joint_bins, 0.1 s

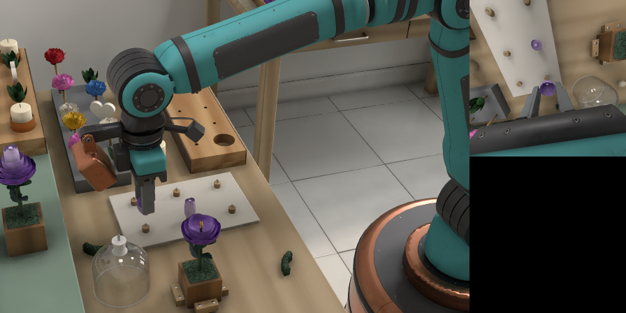R joints -17 17 86 0 76 2, 792 229 81, 0 0 -100, -27 96 0, 30. Camera 765 1137 835, -11 -80 -59, -99 10 5

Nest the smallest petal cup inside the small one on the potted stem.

125 126 123 128 135 131 65
